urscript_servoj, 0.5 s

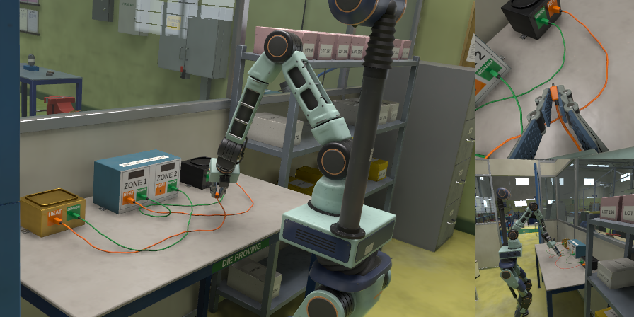R joints -2 34 9 131 70 -39 156, 511 -73 900, 48 -46 -74, -69 -73 1, 13. Torso joints 384. Base. Camera -567 1318 1515, 56 -78 -27, -79 -61 11
servoj([-0.0287, 0.5980, 0.1489, 2.2927, 1.2236, -0.6812, 2.7177])
rq_move(230)
set_torso([0.384])
set_base([0.000, 0.000, 0.0000])

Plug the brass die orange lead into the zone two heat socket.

servoj([0.0170, 0.6185, 0.1819, 2.2391, 0.8918, -0.5739, 2.6843])
rq_move(255)
set_base([0.000, 0.000, 0.0001])
